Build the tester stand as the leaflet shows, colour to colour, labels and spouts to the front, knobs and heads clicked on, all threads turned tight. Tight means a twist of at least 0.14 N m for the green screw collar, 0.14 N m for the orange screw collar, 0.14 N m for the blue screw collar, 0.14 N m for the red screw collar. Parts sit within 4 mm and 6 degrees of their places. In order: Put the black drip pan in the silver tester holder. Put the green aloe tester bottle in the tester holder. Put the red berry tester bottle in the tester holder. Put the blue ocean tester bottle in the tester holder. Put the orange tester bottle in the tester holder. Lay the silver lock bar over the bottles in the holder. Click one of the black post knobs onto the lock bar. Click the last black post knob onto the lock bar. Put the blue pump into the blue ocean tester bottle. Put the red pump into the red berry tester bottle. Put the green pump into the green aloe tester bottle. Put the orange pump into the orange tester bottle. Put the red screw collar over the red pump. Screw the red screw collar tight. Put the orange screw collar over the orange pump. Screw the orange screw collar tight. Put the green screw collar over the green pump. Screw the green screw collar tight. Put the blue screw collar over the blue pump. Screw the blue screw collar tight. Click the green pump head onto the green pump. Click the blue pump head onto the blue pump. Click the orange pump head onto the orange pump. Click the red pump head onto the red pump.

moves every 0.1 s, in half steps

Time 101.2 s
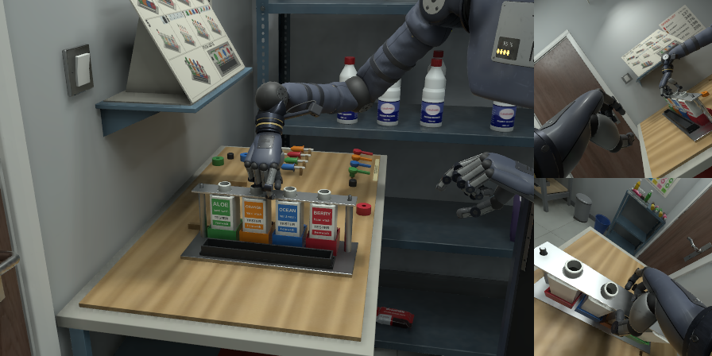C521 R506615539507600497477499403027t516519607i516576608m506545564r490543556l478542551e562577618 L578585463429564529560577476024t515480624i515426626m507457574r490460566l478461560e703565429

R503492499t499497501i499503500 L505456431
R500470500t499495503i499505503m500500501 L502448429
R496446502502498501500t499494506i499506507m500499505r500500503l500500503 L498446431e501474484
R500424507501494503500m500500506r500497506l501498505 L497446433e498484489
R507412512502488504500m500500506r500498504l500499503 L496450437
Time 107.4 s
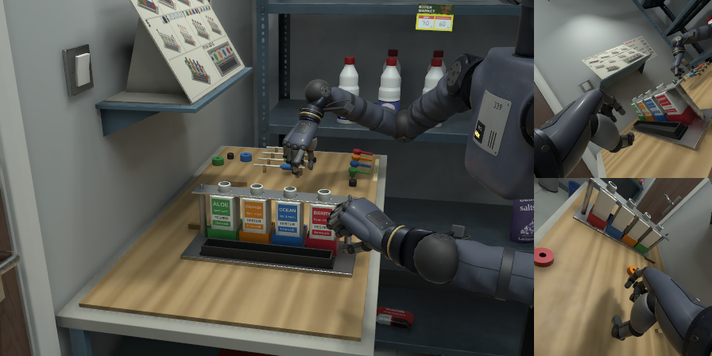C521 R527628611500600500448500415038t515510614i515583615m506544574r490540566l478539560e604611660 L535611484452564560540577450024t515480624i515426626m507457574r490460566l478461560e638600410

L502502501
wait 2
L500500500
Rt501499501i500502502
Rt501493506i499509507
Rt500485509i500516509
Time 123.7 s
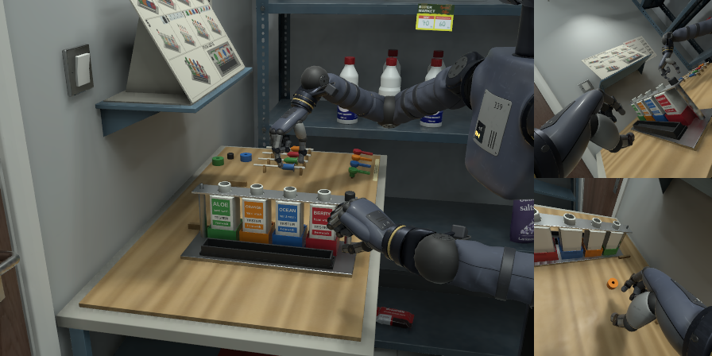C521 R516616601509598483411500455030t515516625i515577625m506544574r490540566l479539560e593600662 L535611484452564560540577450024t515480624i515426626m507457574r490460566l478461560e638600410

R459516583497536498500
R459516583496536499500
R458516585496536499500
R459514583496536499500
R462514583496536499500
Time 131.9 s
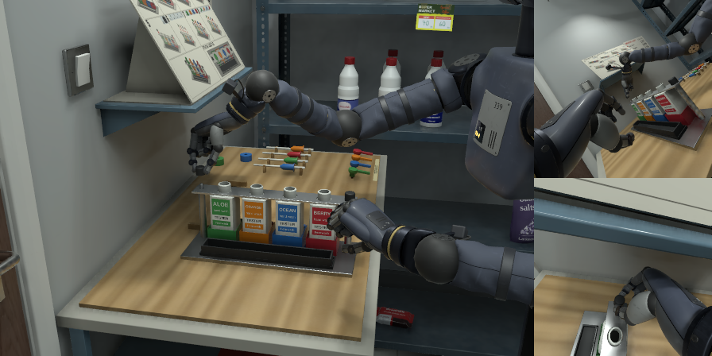C521 R465602549480591463412500548007t516531624i516561626m507545563r490543556l478542551e552596603 L535611484452564560540577450024t515480624i515426626m507457574r490460566l478461560e638600410

R502506504503500507500
R502514504
R502520501
R500520500
R500516500
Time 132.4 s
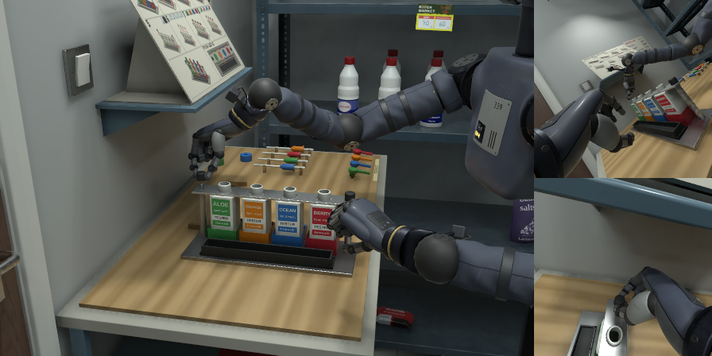C521 R466606550478591464412497547007t516531624i516561626m507545563r490543556l478542551e553599604 L535611484452564560540577450024t515480624i515426626m507457574r490460566l478461560e638600410

R500512500
R500508500
R500506500
R500506500
R500508500
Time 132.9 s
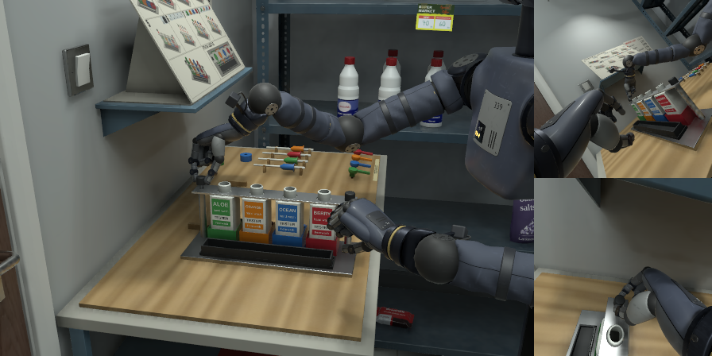C521 R465608550477591464412497547007t516531624i516561626m507545563r490543556l478542551e554600604 L535611484452564560540577450024t515480624i515426626m507457574r490460566l478461560e638600410

hold
R502502501
hold
R500500500
hold
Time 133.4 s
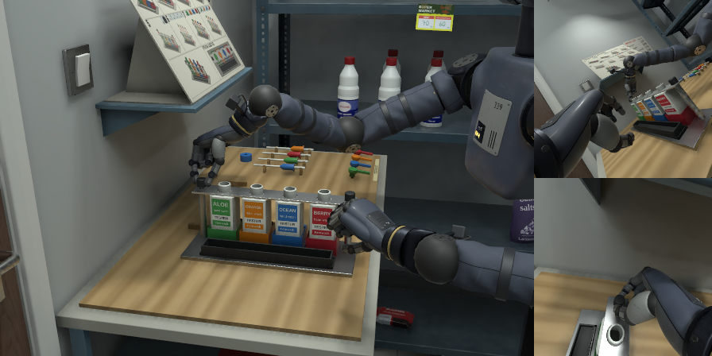C521 R466609550478591464412497548007t516531624i516561626m507545563r490543556l478542551e554600604 L535611484452564560540577450024t515480624i515426626m507457574r490460566l478461560e638600410

hold
Rt501512497i502487496
R500498500t500504499i500496499
R500496500t500499500i500501500
R500494500502500501500t500498500i500502500
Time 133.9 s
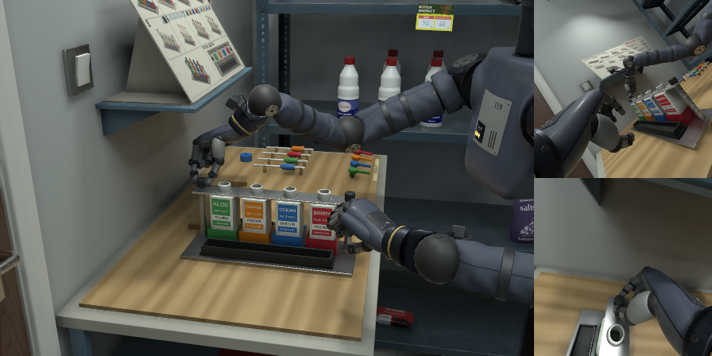C521 R465609550477591464412497548009t516530624i515562626m507545563r490543556l478542551e554600604 L535611484452564560540577450024t515480624i515426626m507457574r490460566l478461560e638600410

R499486502504500498500t500497500i500503500
R497478501508500496500t500496500i500504500
R497480501509500494500t500496500i500504500m500499505r500500503l501498502
R498486499509500494500t500498500m500499504r500499504l501498505
R498492499508500496500m500498508r500498507l500499504
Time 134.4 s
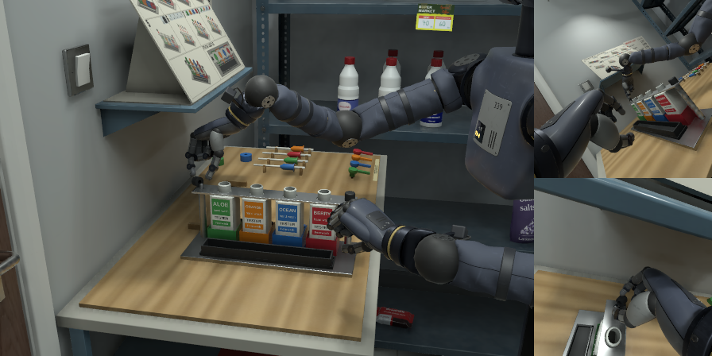C521 R465605550481594470412497547016t516525625i515568626m507544566r490542558l479540553e551595602 L535611484452564560540577450024t515480624i515426626m507457574r490460566l478461560e638600410

Rm500499506r500499504l500499503
Rr500501504l500500502
Rm500501503r500500502
Rm500500502r500500502l500500502
Rm500500502
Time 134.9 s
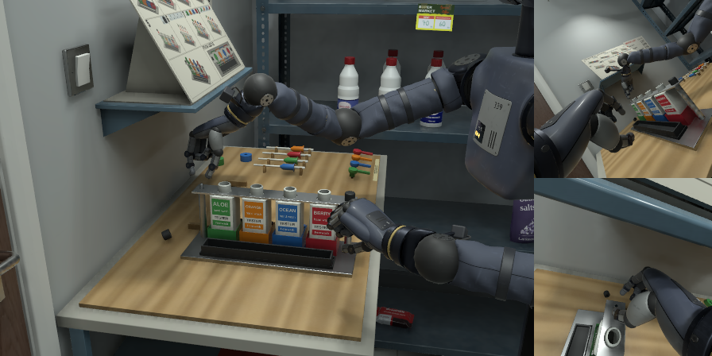C521 R465604550482594472412497547016t516525624i516568626m507543573r490541564l478540557e551594601 L535611484452564560540577450024t515480624i515426626m507457574r490460566l478461560e638600410

Rr500500502l500500502
Rt499503500i499496500r500499502l501500502
R500500500504500498500t500505500i500494500
R500502500508500496500t499505500i500493500
R499502497510500492500t500505500i501493500
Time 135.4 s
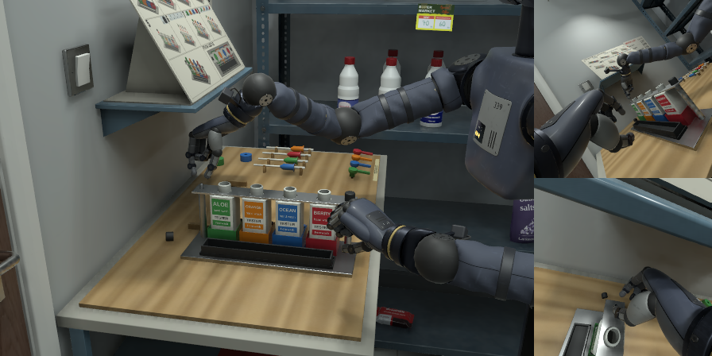C521 R465605550483595474412497547009t515529625i515563626m507543574r490540566l479539560e550593600 L535611484452564560540577450024t515480624i515426626m507457574r490460566l478461560e638600410

R499502497510500492500t500504500i501493500
R499502497512500493500t500505500i501493500
R498502499512500493500t500505500i501493500
R498502499509500494500t500505500i501494499
R500504500505500496500t500505500
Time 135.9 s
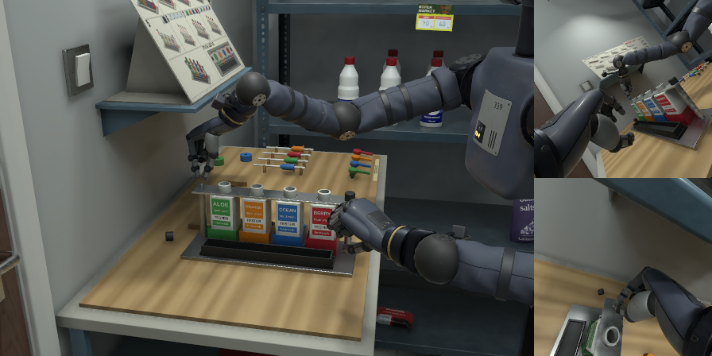C521 R465605550490598484412499547000t515536625i517553626m507543574r490540566l479539560e549588595 L535611484452564560540577450024t515480624i515426626m507457574r490460566l478461560e638600410

R500510500t500505500
R500514500t500505500i500499500
R500514500t500503499i500498500
R500512500t501507497i501492497m500500499r500500498l500500499
R500510500t500509497i501490497m500500497r500500497l500500497
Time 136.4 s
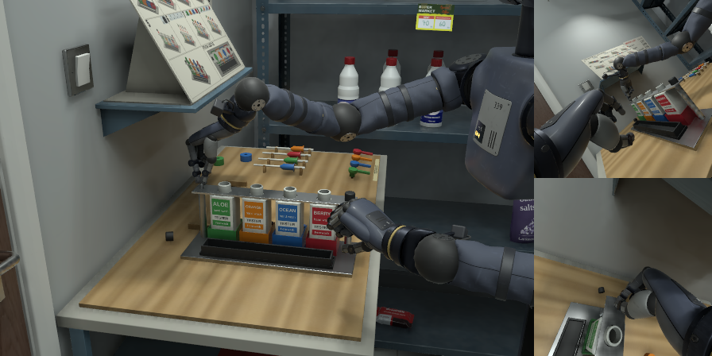C521 R465608550490598485412499547000t515540625i517551625m507543574r490540566l479539559e549590595 L535611484452564560540577450024t515480624i515426626m507457574r490460566l478461560e638600410

R502508501i501491497
Rt500507499i500497499m500500497r500500497
Rt501511497i502491497m500500497r500500497l500501498
R499508502501500498500t501510497i501492497m500500497l501501498
Rt501506498i501495498r500501498
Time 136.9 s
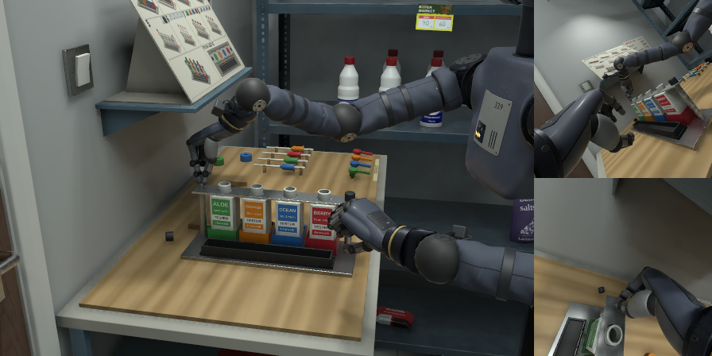C521 R465608550490598485412498547000t515541625i517550625m507543569r490540561l479540555e549590595 L535611484452564560540577450024t515480624i515426626m507457574r490460566l478461560e638600410

Rt500504499i500497499m500501500
Rt500503499i500501500m500500503r500500502l500499502
Rm500500504r500500503l500499503
R500516500t500505499i500499500m500500504r500500504l500499503
R500524500t501512496i502489496m499500500r500501500l500500501
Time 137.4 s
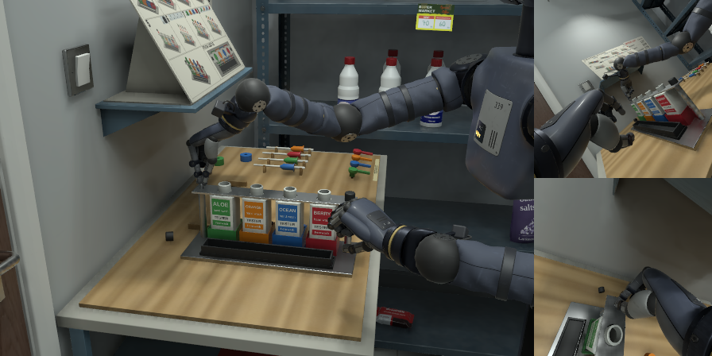C521 R465609550490598485412498547000t515540625i517550625m507543572r490541564l479539558e549590595 L535611484452564560540577450024t515480624i515426626m507457574r490460566l478461560e638600410

R499524502t500504499i500499500m500500499r500500499
Rt501509497i501493497m500500498r500500498l500500498
Rt501511497i501491497m500500497r500500498
Rt501506499i501496499r500501498l500501498
Rt501502500i500501501m500500501r499500500l501500500
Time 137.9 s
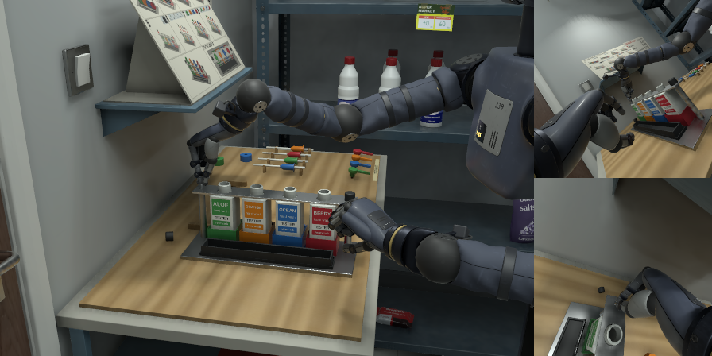C521 R465609550490598485412498547000t513540625i517550625m506543569r490541561l478540556e549590595 L535611484452564560540577450024t515480624i515426626m507457574r490460566l478461560e638600410

Rt502510497i501491497m500500501
Rm500501500r499500500l501500500
R497530501
R497538501m500500498r500501498l500501498
R498540499
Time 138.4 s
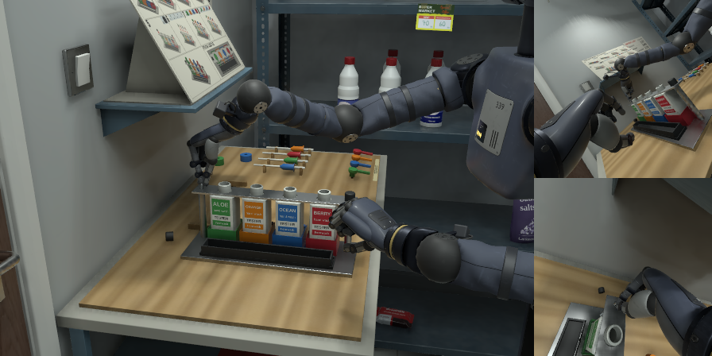C521 R465609550489598485412497547000t512539625i517547624m506544568r490541561l479540555e550591595 L536611484452564560540577450024t515480624i515426626m507457574r490460566l478461560e638600410

hold
Rm500500499
Ri501494498
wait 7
R498514499i501495498 L494480501
R501490498t504508497i500499499m500500502r500500501l501500501e494484501 L495456504e495480489
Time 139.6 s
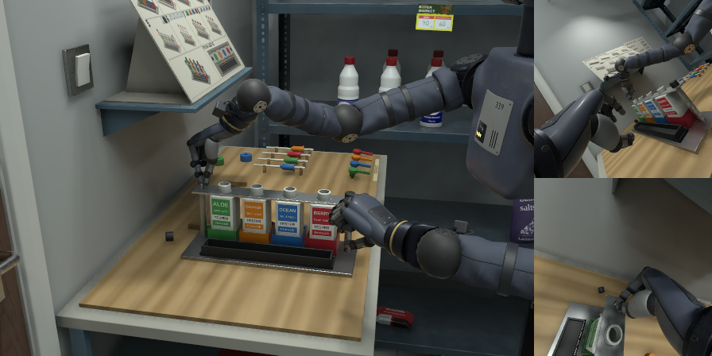C521 R465609550490598485412498547000t512539625i517548625m506544567r490541560l478540554e549591595 L535608484452564560540577450024t515480624i515426626m507457574r490460566l478461560e637599410

R513470492t503502499i499505501m500500505r500498503l500500503 L497436505
R533456483t503498500i499507501m500500506r500498504 L501424503
R562468479m500500505l500500503 L503420499
R580488481t502498500r500500502e508520524 L503426499
R583484498i500502500r500500502e501500549 L499442497e493472493
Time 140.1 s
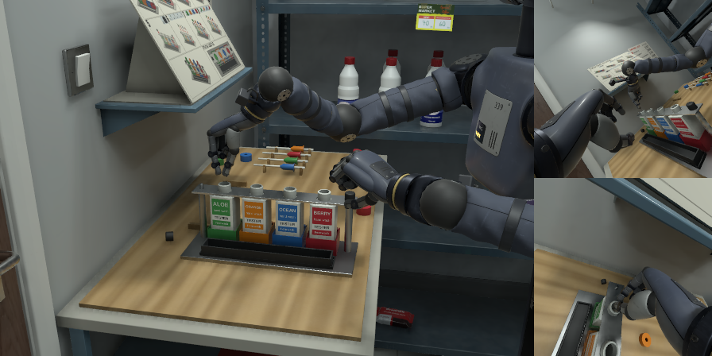C521 R479602545490598485412498547000t515538625i516555626m506544574r490540564l478540558e550591598 L535588484452564560540577450024t515480624i515426626m507457574r490460566l478461560e635587405

R577472518l500499501e500486558 L497456498
R553480536r500501501e503494553 L498476499
R527496542r500501501
R501520534l501499501
R485532519
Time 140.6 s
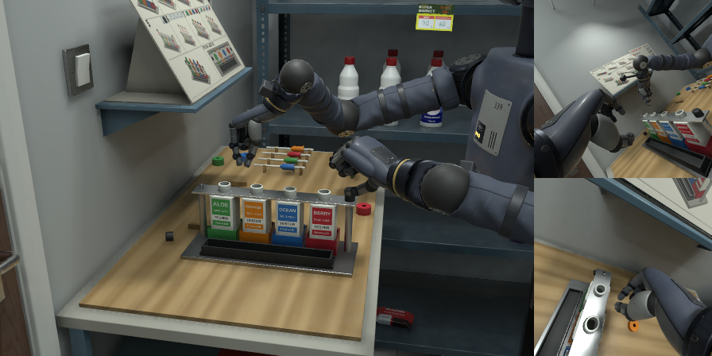C521 R488601554491598485412499547000t515537625i516556626m506544574r490540566l479539560e551591611 L535584484452564560540577450024t515480624i515426626m507457574r490460566l478461560e634584404

R487524508
hold
R500500500
hold
B500500499
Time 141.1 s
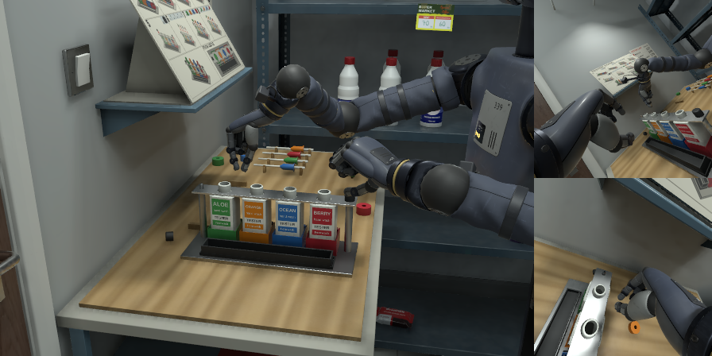C521 R487603554491598485412499547000t515537625i516556626m506544574r490540566l479539560e551592611 L535584484452564560540577450024t515480624i515426626m507457574r490460566l478461560e634584404

B500500494
B500500484
B500500472
R499500504 L499500504 B500500462
B500500452
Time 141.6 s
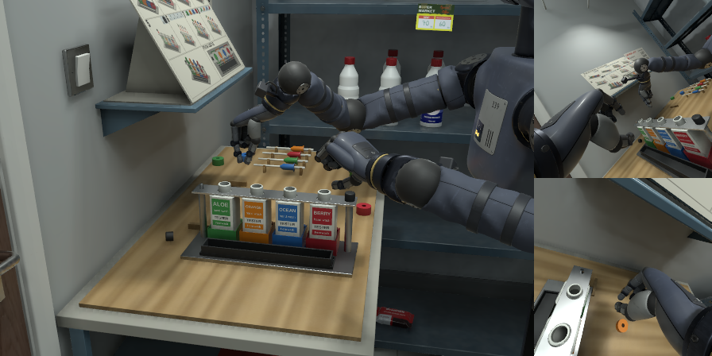C521 R489603570489598486417499555000t515537625i516556626m506544574r490540566l479539560e557592619 L530584495458564564535577446024t515480624i515426626m507457574r490460566l478461560e623584406

R501500503 B500500444
R502500504500502500500 B500500436
B500500431
L501498503 B500500426
B500500424
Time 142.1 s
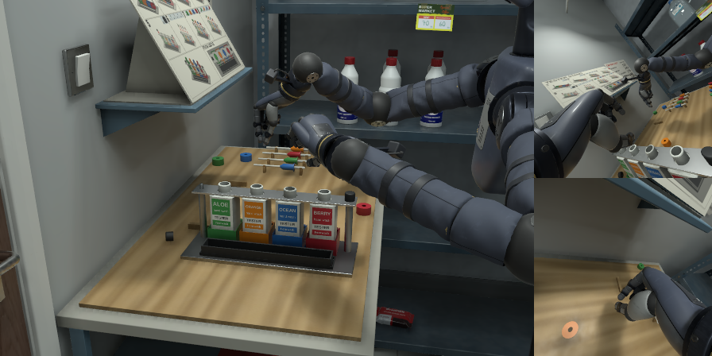C521 R502603610486598490434499575000t515537625i516556626m506544574r490540566l479539560e579592639 L522584527476564573520577439024t515480624i515426626m507457574r490460566l478461560e590584416

B500500422
B500500423
L500500500 B500500426
B500500430
B500500435
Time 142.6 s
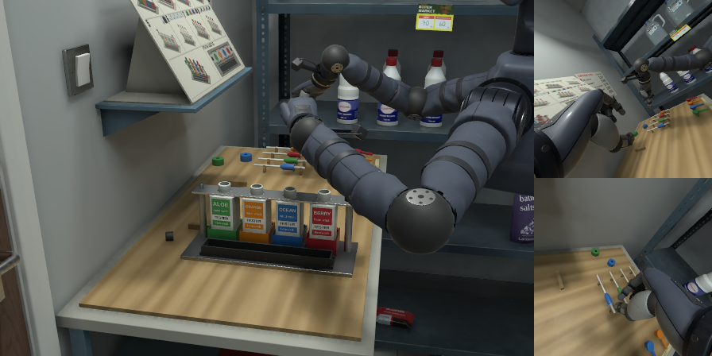C521 R527603649484598494458499591000t515537625i516556626m506544574r490540566l479539560e610592655 L523584564498564577502577436024t515480624i515426626m507457574r490460566l478461560e557584438

B500500442
L501500498 B500500451
R499500497 B500500461
B500500471
L499500497 B500500482
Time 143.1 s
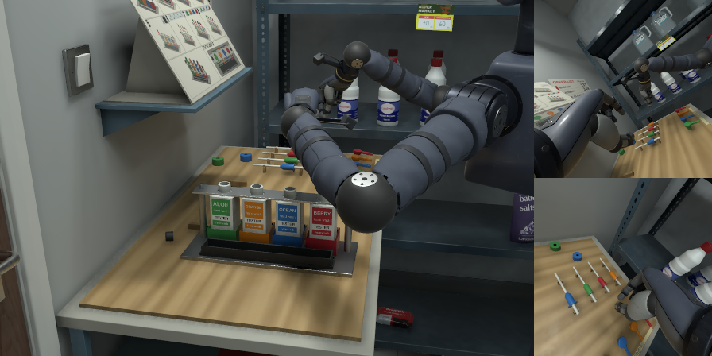C521 R545603667483598496473499596000t515537625i516556626m506544574r490540566l479539560e630592660 L528584583510564576492577436024t515480624i515426626m507457574r490460566l478461560e540584456

R498500499
R497500498500498500500 L499500497
hold
hold
hold
